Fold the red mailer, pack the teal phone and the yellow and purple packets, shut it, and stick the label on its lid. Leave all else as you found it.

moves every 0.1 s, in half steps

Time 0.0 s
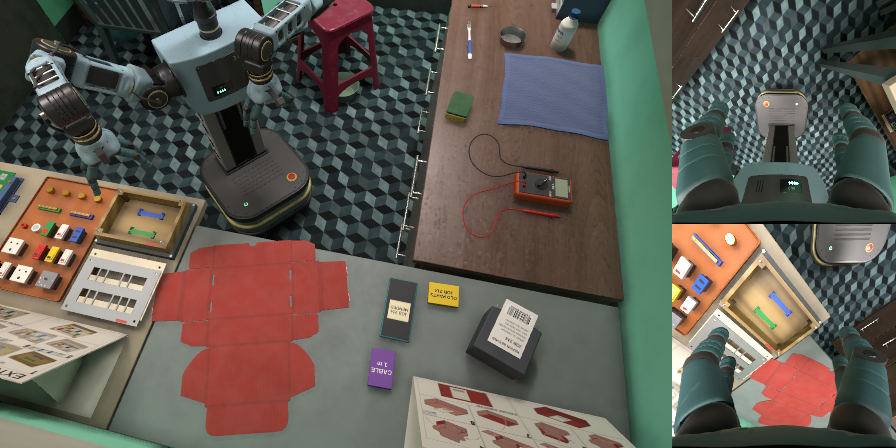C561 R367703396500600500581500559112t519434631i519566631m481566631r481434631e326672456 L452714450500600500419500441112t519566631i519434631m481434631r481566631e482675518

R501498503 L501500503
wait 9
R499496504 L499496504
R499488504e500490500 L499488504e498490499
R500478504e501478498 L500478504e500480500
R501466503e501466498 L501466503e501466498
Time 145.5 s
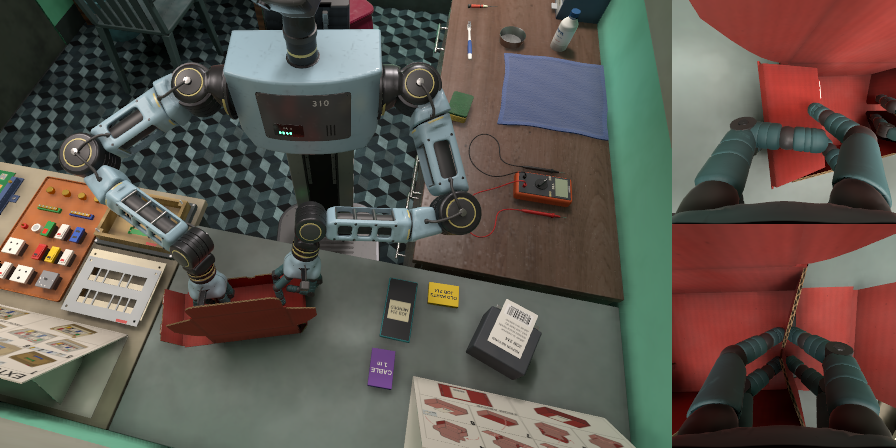C561 R423750326503595469401500490000t518494630i519509631m481509630r481494630e364680389 L472740331479588458403476499000t519532631i519521584m481474630r481542630e560696361

L530546494505480453500m500486500r500486501
R499502497 L499502497500500500500m500486501
L495502496500502504500
Lr500480502
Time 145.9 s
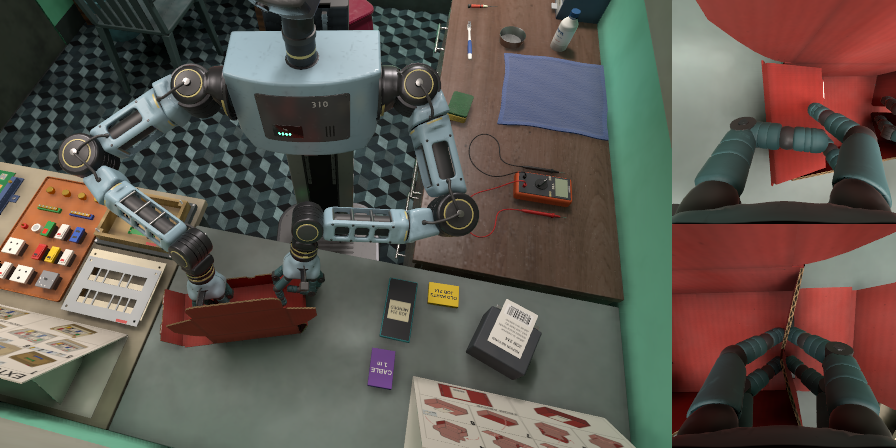C561 R423750325503595469401500490000t518494630i519509631m481508630r481494630e364681389 L473739331482590460402479496000t519532631i519521584m481461631r481543631e559696360

Lr500487501
hold
R504502501
L506508500500500496500m500495500r500493501
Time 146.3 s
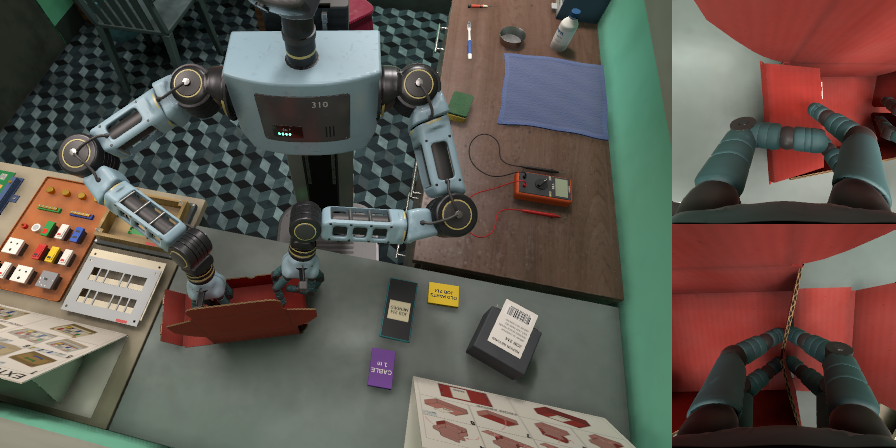C561 R423750325503595469401500490000t518494630i519509631m481508630r481494630e363680389 L473739331484590459402480496000t519532631i519521584m481460631r481542631e558696360

Lm500505500r500487500
Lm500507500r500484500
Lm500508500
hold
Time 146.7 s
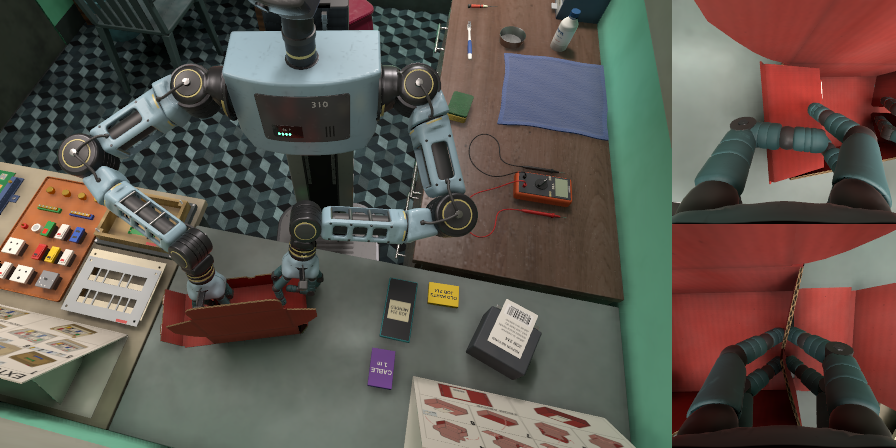C561 R423750325503595469401500490000t518494630i519509631m481508630r481494630e364680389 L473739331484590459402480496000t519532631i519521584m481466631r481542631e558696360

hold
hold
hold
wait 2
R498500499 L499512497498502499500
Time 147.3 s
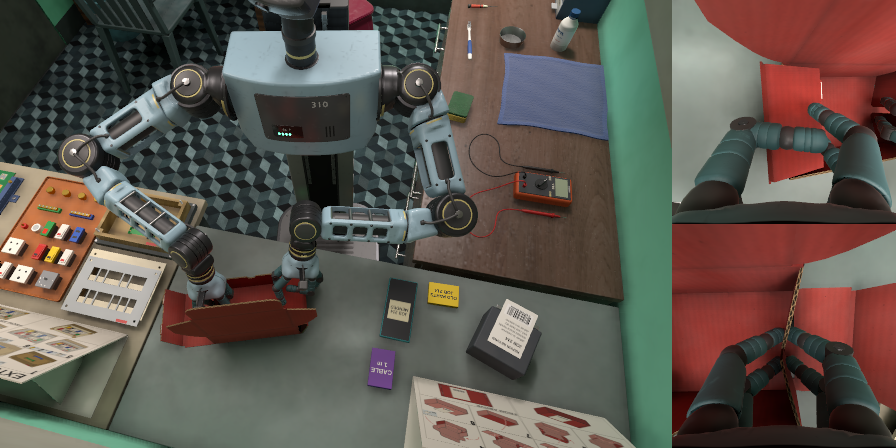C561 R423750325503595469401500490000t518494630i519509631m481508630r481494630e364680389 L473739331484590459402480496000t519532631i519521584m481467631r481541631e558696360

R492500499 L493512495497504501500
R487498500 L488514493497504503500
R487498500 L486516492497504503500
R490498498 L481520493498500495500
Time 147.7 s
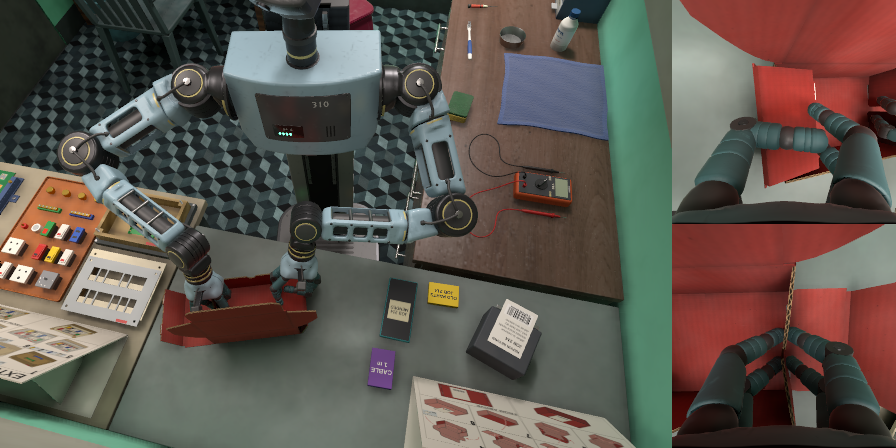C561 R421749325503595469401500490000t518495630i519509631m481508630r481494630e363680390 L471739330480589458403477498000t519532631i519521584m481465631r481535631e558696360

R496498500 L479524494499496487500m500503499
L483522494499494485500m500507499
L493520497m500511498
Lm500515498
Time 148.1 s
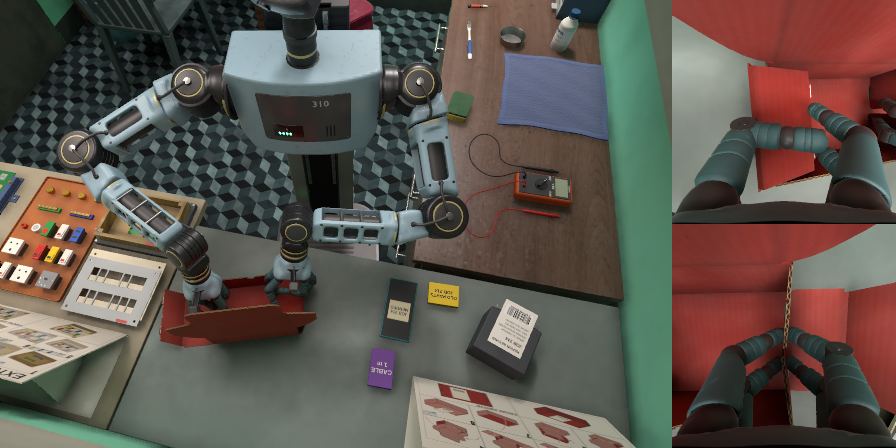C561 R421749325503595468401500490000t518495630i519509631m481508630r481494630e363680391 L468739330484589457402481497000t519532631i519521584m481462631r481531630e553696359

Lm500518498
hold
hold
L506516500498508510500
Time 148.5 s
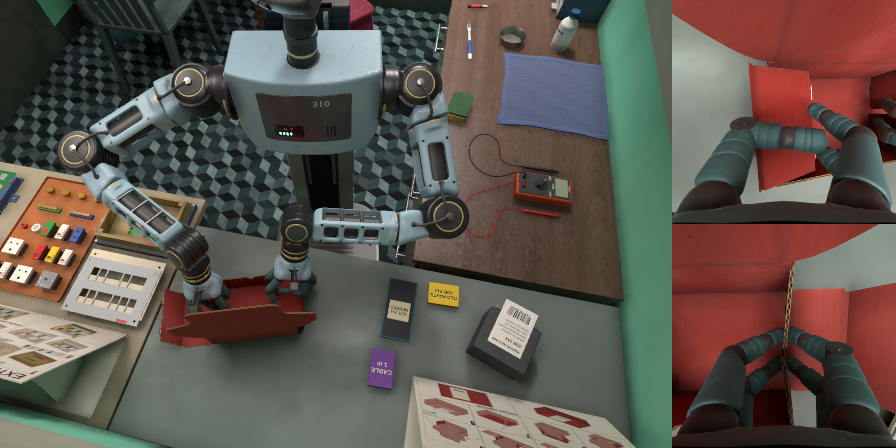C561 R421749325503595468401500490000t518495630i519509631m481508630r481494630e363680391 L468740330484589457402481497000t519532631i519521584m481463631r481532630e553696359

L512510502497516525500
L513506505495520537500
L510502508495520537500m500502500
L502502507496514528500r500491499
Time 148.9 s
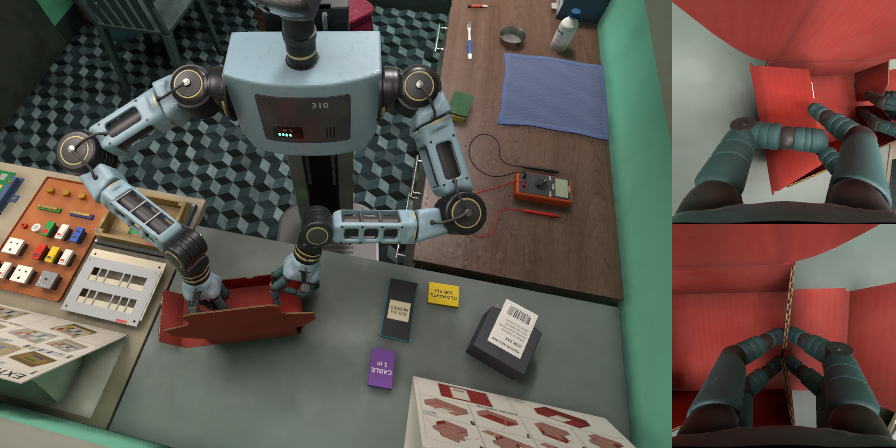C561 R421749325503595469401500490000t518495630i519509631m481508630r481494630e362680391 L469740330465584458407464507000t519532631i519521584m481469631r481532631e564698363

L496504505m500497501r500492499
L494504504m500497501
Lm500499501
Lm500503500
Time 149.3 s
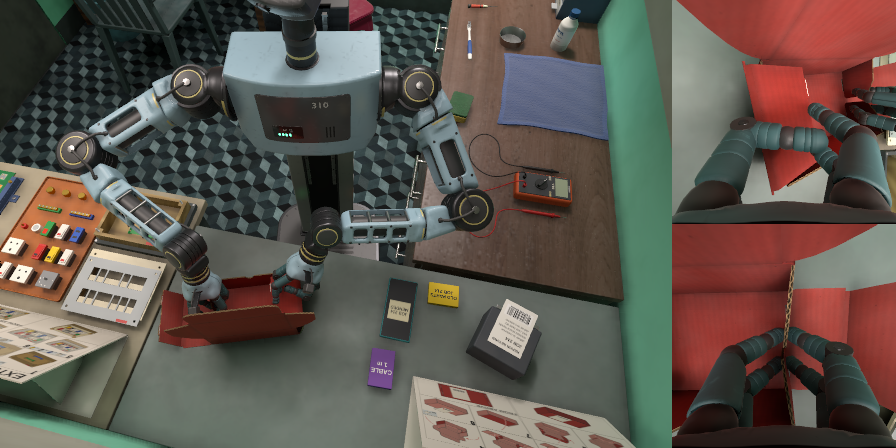C561 R420749325503595469401500490000t518495630i519509631m481508630r481494630e362679391 L468740330458581458410458510000t519532631i519521584m481464632r481526631e567698365

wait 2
R502504501
R504508501
R504510501
R504512501
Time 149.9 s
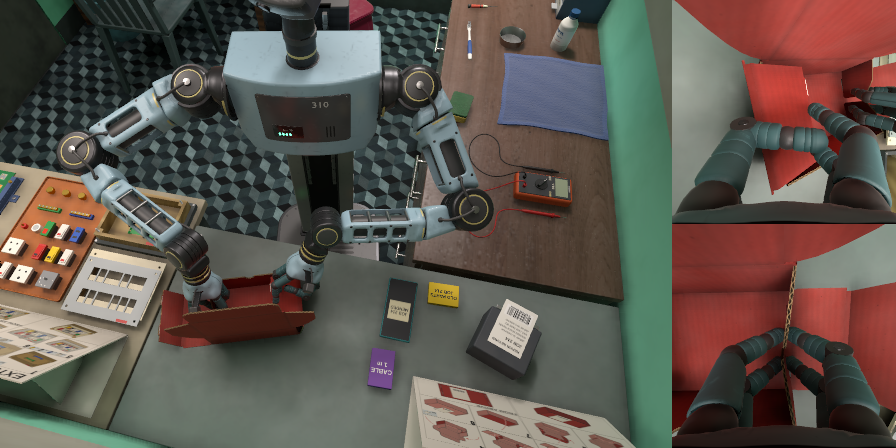C561 R421749325503595469401500490000t518495630i519509631m481508630r481494630e363680391 L469740330458580458410458510000t519532631i519521584m481464632r481526631e567698365

R504512501 L496506500501500498500
L492506499501498496500
L490508498502498494500
L488508498502498494500
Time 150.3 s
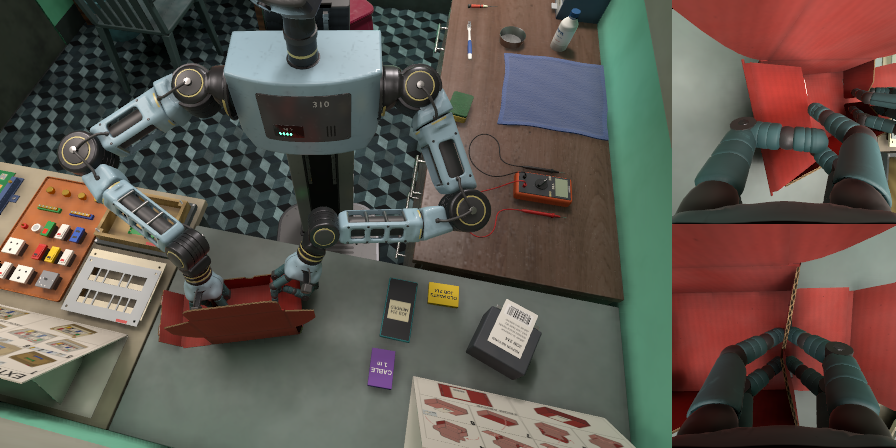C561 R421750325503595469401500490000t518495630i519509631m481508630r481494629e363680390 L468740330459581458409459509000t519532631i519521584m481464632r481526630e566698364

L488508498500498494500m500506499
L488508498500498494500m500510498
Lm500513498
Lm500516498
